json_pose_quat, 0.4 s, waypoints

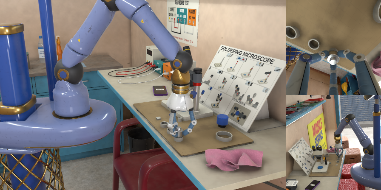R 480 -149 41, 0 0 -100, 39 -92 0, 27, tips 0 -22 146, 18 11 145, -19 11 146. Base. Camera 397 -1118 507, -4 95 -32, 100 4 -1
{"arm": {"position": [0.480, -0.149, 0.041], "rotation": [0.000, -0.980, -0.200, 0.002], "gripper": 0.027, "thumb": [0.000, -0.022, 0.146], "index": [0.018, 0.011, 0.145], "middle": [-0.019, 0.011, 0.146]}, "base": [0.000, 0.000, 0.000]}

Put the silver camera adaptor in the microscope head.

{"arm": {"position": [0.480, -0.149, 0.048], "rotation": [-0.003, -0.980, -0.201, 0.002], "gripper": 0.012, "thumb": [0.000, -0.016, 0.144], "index": [0.011, 0.006, 0.143], "middle": [-0.010, 0.006, 0.143]}, "base": [0.000, -0.001, 0.000]}
